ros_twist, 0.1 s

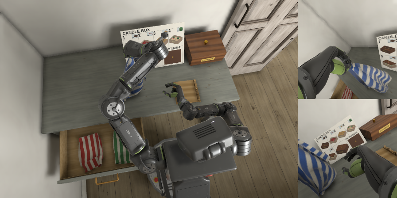R 441 38 989, 54 74 -40, 81 -58 1, 28, tips 15 26 124, 24 69 125, 6 69 125, -10 40 66, -21 39 59. L 543 213 1250, 15 25 -96, -64 -71 -29, 0, tips 17 -43 122, 23 -57 125, 6 -54 124, -10 -43 56, -22 -41 51. Base. Camera -18 210 2052, 36 -5 -93, -18 -98 -2

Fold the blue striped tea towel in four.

right_twist: {linear: {x: 0.066, y: 0.080, z: -0.003}, angular: {x: -0.01, y: 0.01, z: -0.23}}
right_gripper: {position: 0.028}
right_thumb: {thumb_x: 0.000, thumb_y: 0.000, thumb_z: 0.000}
right_index: {index_x: 0.000, index_y: 0.000, index_z: 0.000}
right_middle: {middle_x: 0.000, middle_y: 0.000, middle_z: 0.000}
right_ring: {ring_x: 0.000, ring_y: 0.000, ring_z: 0.000}
right_little: {little_x: 0.000, little_y: 0.000, little_z: 0.000}
left_twist: {linear: {x: 0.001, y: 0.004, z: -0.001}, angular: {x: 0.00, y: 0.00, z: 0.00}}
left_gripper: {position: 0.000}
left_thumb: {thumb_x: 0.000, thumb_y: 0.000, thumb_z: 0.000}
left_index: {index_x: 0.000, index_y: 0.000, index_z: 0.000}
left_middle: {middle_x: 0.000, middle_y: 0.000, middle_z: 0.000}
left_ring: {ring_x: 0.000, ring_y: 0.000, ring_z: 0.000}
left_little: {little_x: 0.000, little_y: 0.000, little_z: 0.000}
cmd_vel: {linear: {x: 0.000, y: 0.000}, angular: {z: 0.00}}
